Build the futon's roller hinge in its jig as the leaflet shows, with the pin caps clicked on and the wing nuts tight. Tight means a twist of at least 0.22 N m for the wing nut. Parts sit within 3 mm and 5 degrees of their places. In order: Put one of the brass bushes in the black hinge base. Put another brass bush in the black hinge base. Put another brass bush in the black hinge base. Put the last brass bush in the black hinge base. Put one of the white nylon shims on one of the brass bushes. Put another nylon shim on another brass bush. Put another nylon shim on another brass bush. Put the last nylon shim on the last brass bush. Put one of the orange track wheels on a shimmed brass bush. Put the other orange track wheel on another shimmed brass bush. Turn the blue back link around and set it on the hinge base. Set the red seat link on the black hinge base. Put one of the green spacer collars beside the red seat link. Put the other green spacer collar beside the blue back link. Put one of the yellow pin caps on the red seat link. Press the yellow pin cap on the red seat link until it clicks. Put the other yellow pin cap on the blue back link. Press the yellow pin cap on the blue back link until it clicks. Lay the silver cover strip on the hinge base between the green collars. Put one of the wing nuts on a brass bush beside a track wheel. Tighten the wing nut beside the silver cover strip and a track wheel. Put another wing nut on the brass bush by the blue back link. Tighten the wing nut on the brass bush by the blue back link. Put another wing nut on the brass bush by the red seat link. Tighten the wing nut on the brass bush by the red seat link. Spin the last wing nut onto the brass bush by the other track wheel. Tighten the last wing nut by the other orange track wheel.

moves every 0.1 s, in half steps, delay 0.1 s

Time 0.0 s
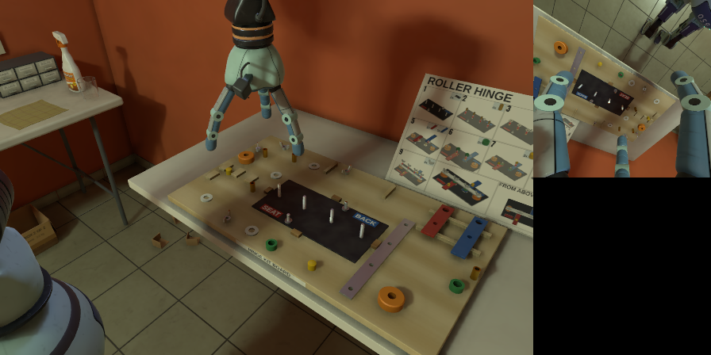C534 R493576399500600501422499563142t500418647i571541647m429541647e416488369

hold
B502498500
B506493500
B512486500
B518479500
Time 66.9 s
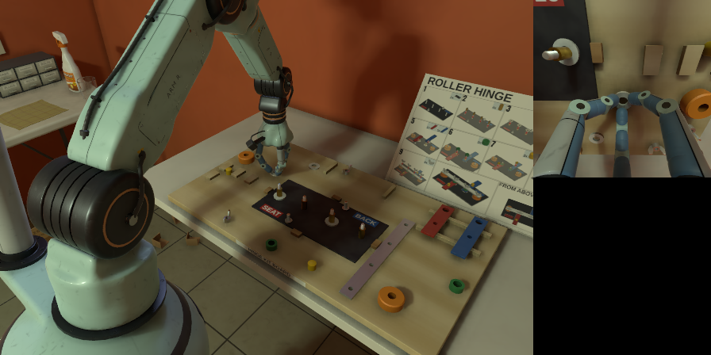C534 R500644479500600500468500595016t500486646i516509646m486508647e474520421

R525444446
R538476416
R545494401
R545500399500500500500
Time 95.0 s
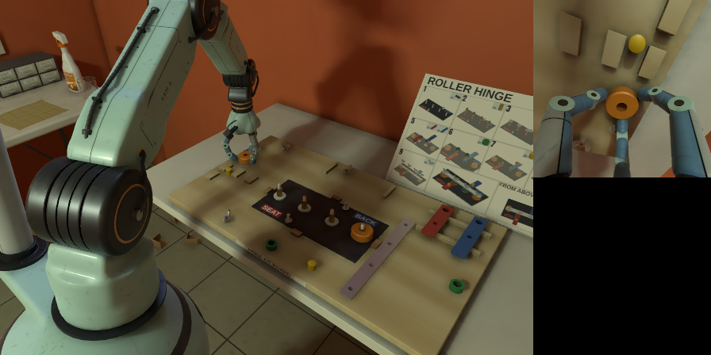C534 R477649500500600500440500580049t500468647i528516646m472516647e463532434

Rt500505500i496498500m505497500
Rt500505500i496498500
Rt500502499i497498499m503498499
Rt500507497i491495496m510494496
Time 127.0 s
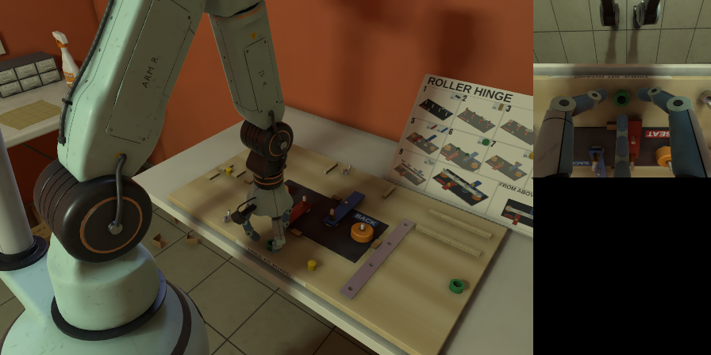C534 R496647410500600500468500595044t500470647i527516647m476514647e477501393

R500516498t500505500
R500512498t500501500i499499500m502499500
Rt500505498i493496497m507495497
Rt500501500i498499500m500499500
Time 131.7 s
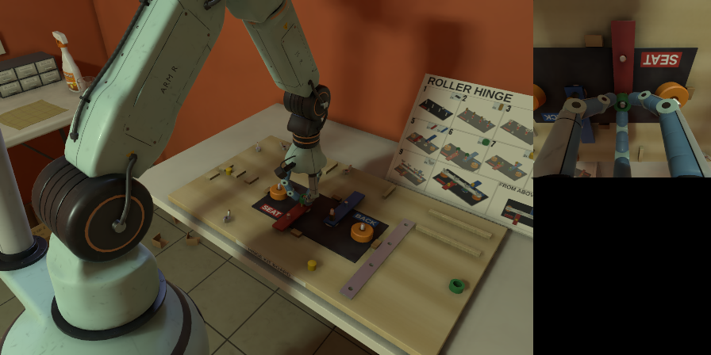C534 R517643441500600500468500595020t500482646i516509646m485509646e483510404

R500510500
R500510500
R500510500i488492493m511493494
R500510500
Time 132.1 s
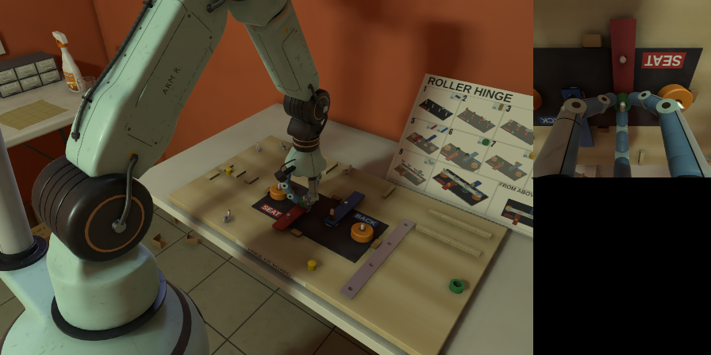C534 R517645441500600500468500595020t500482646i516509646m485509646e483511404

R500508500
hold
hold
R500500500t500505498i494496497m506496497
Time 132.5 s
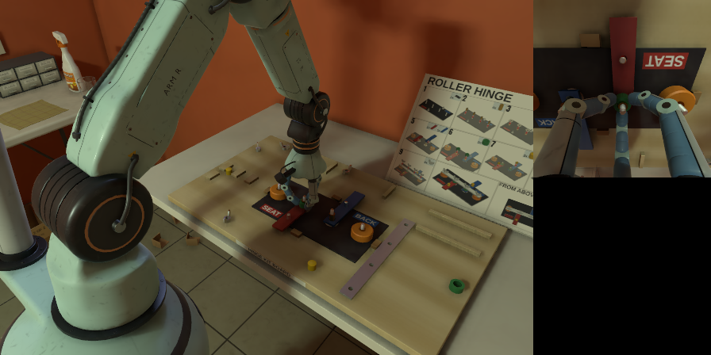C534 R517646441500600500468500595020t500482646i516509646m485508646e484512405

R500498500t500499500i499500500m501500500
Rt500498500i502501500m498501500
R500498500t500496500i503502500m496502500
R500498500t500495500i505503500m495503500
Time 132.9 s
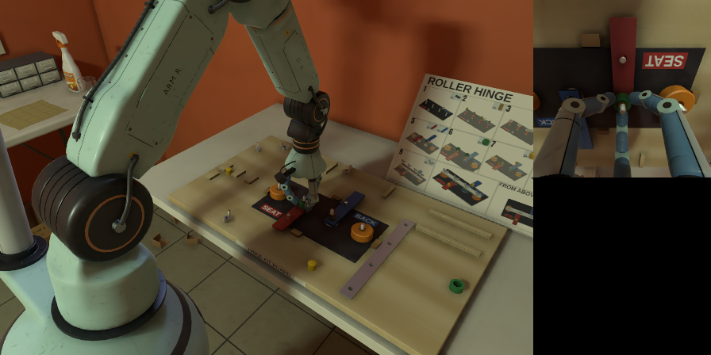C534 R517646441500600500468500595024t500480646i518510646m483510646e484512405

R500494500t500495500i505503500m495503500
R500480500i503502500
R503464496
R520456482
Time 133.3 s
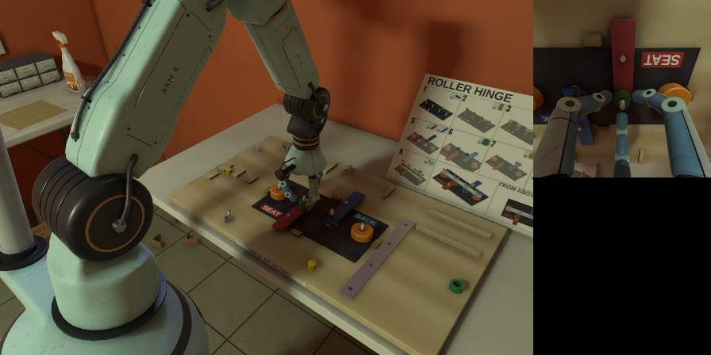C534 R517642441500600500468500595034t500475646i522513646m478512646e482509403

R541456461
R563472444
R575490432
R582500427
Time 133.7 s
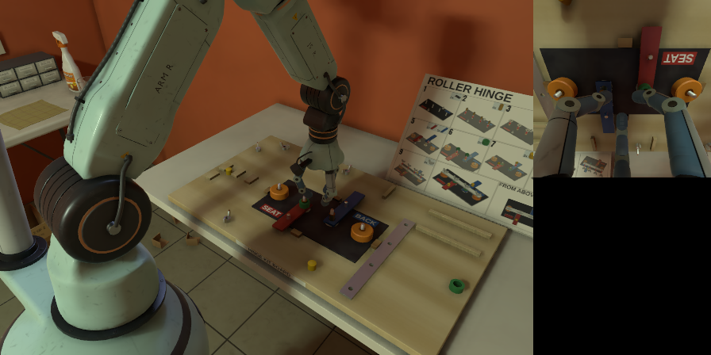C534 R527635432500600501468499595035t500475646i522513646m478512646e483506397

R585502426
R583502423
R583500423
R581500425
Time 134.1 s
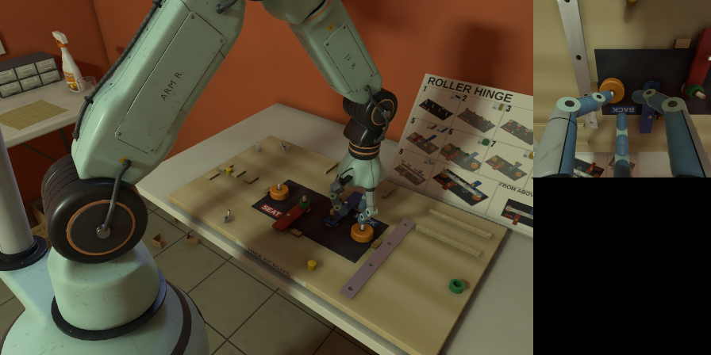C534 R547636414500600501468499595035t500475646i522513646m478512646e494509388

R582500427
R581500427
R583500425
R582500427
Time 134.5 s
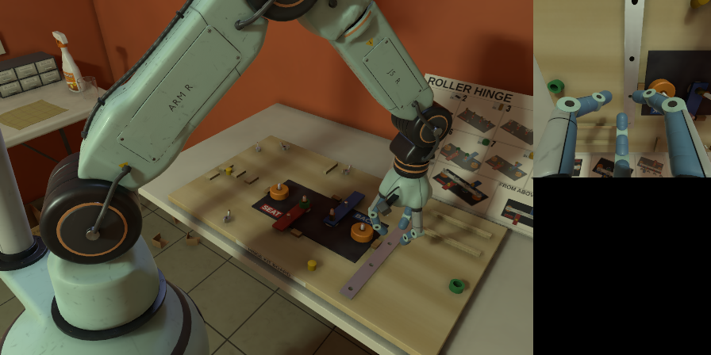C534 R563636400500600501468499595035t500475646i522513646m478512646e501513383

R581500427
R579502426
R571508435
R550524455
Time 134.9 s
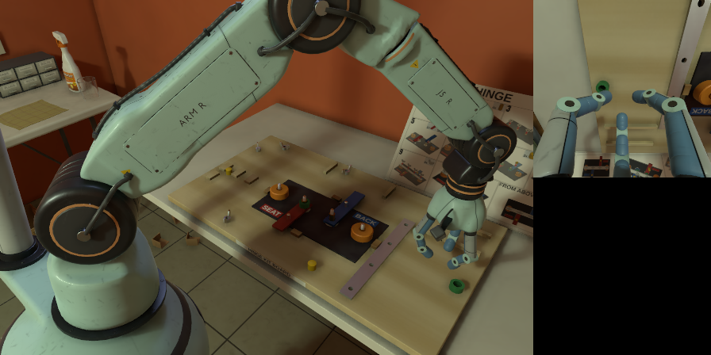C534 R580636384500600501468499595035t500475646i522513646m478512646e511520375

R530540475
R510538492
R502528498
R500514502
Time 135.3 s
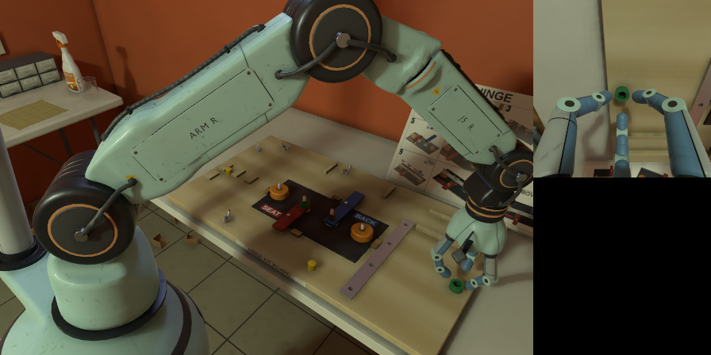C534 R586643379500600500468500595035t500475646i522513646m478512646e517528372

hold
hold
hold
hold
R500512500
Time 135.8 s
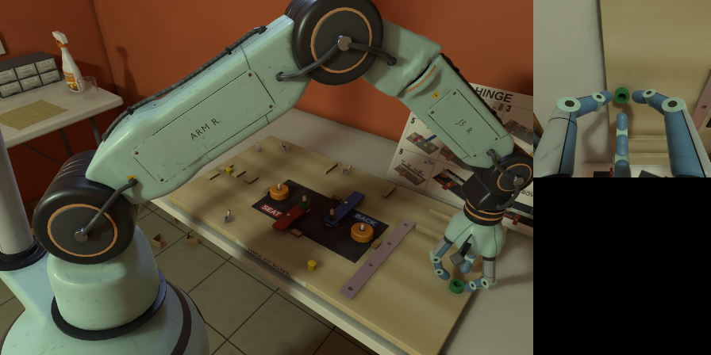C534 R586644380500600500468500595035t500475646i522513646m478512646e517529372

R500524500
R500526500
R498520500
R498510500
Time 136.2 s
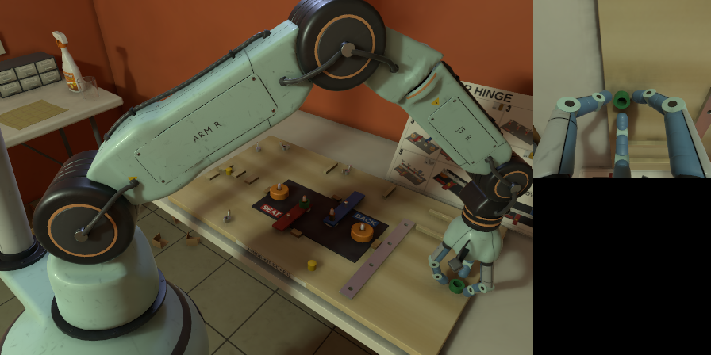C534 R586648380500600500468500595035t500475646i522513646m478512646e519531372

hold
hold
hold
Rt500505500i496498500m504498500
hold
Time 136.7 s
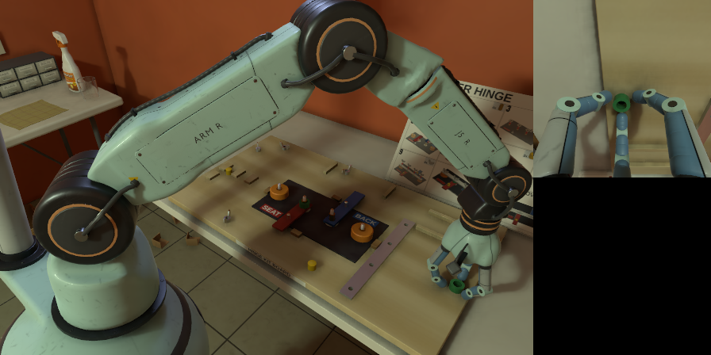C534 R586649380500600500468500595035t500475646i522513646m478512646e519531372

hold
Rt500505500i496498500m504498500
Rt500504500i496498500
Rt500505500m504498500
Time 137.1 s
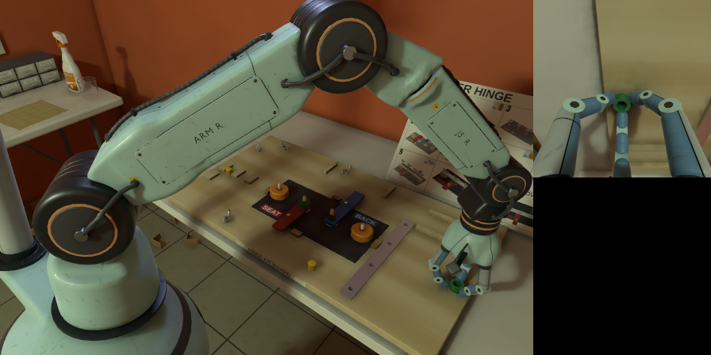C534 R586649380500600500468500595024t500481646i518510646m482510646e519531372

Rt500501500i499499500m501499500
Rt500504498i494496497m506496497
Rt500508496i489493494m511493494
Rt500511494i487492492m514492492
Ri488493493m513493493
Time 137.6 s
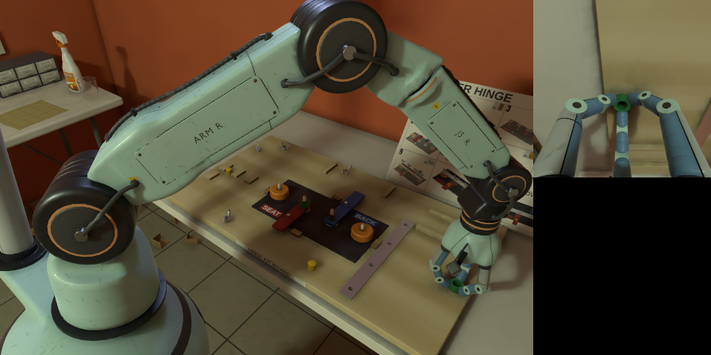C534 R586649380500600500468500595021t500482647i516509646m484509646e519531372

Rt500510495
Rm512493494
hold
hold
R500482500
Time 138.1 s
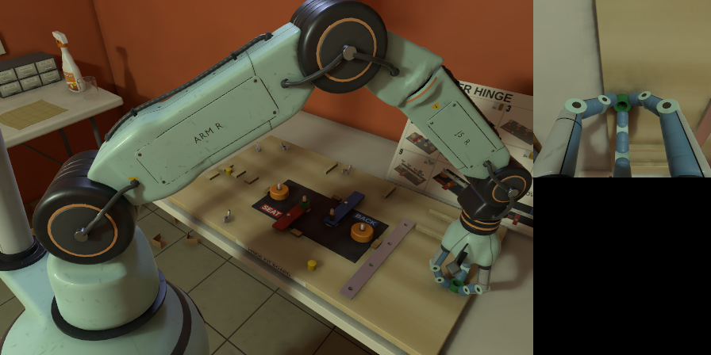C534 R586649380500600500468500595020t500483646i515509646m484510646e519531372

R500462502
R494438507
R485428515
R460446537
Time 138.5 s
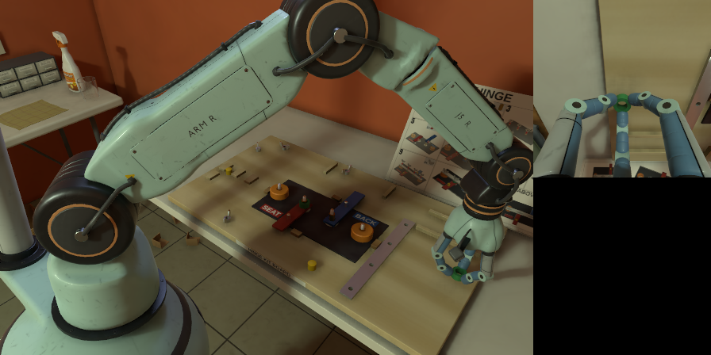C534 R585639381500600500468500595020t500483646i515509646m484510646e516527372

R437476558
R424494570
R422500572
R422500572
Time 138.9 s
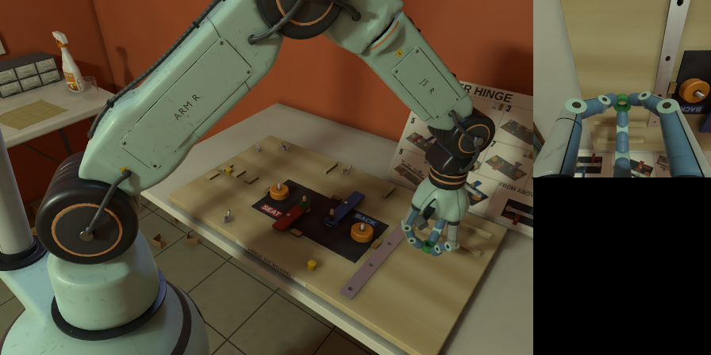C534 R569634395501600500468500595020t500483646i515509646m484510646e505515380

R422500570500500502500
R422500572i489492494m511492494
R421500574
R422500572
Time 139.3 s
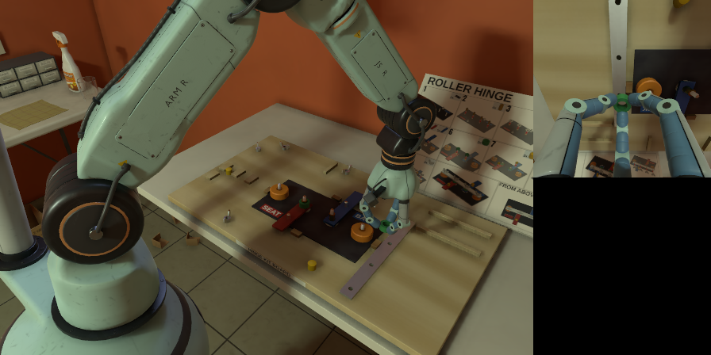C534 R554634408500600500468501595020t500483646i515509646m484509646e498511385

R422500572
R425500566
R432504561
R450516545
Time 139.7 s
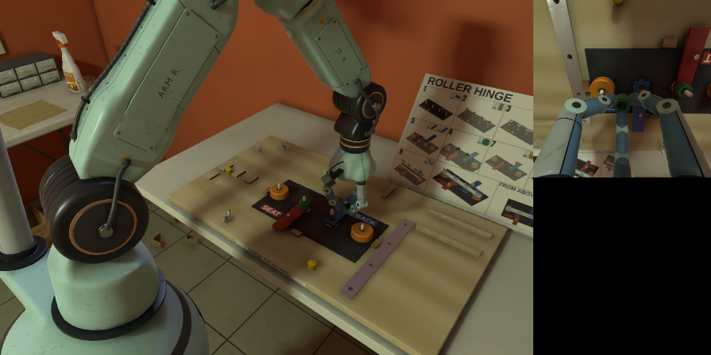C534 R536635425500600499468501595020t500483646i515509646m484509646e488507393

R470528528
R487530514
R495524503
R500514500
